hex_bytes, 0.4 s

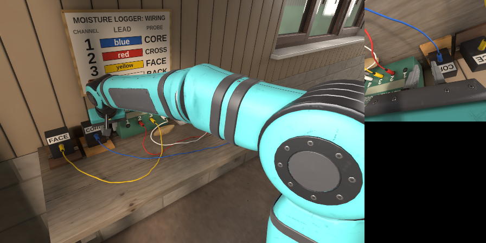R -271 429 659, -23 86 45, -89 0 -46, 31. Camera 540, 1 51 86, 100 -2 0

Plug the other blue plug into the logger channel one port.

8FA3637AF967803A93B8A
